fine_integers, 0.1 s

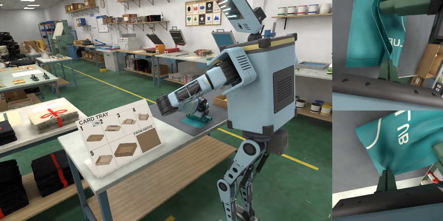R 425 100 852, -11 40 -91, -99 -12 7, 2. L 314 53 849, 26 -53 -81, 11 -81 57, 2. Base. Camera -525 1073 1474, 71 -58 -40, -64 -76 -5
42451,10023,85196,-21355,19172,5236,219,31442,5253,84941,25239,2446,2931,224,0,0,0

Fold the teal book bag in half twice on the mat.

42242,10800,83614,-21576,19381,4814,411,31325,5891,83659,25478,2381,2730,0,-1,7,2
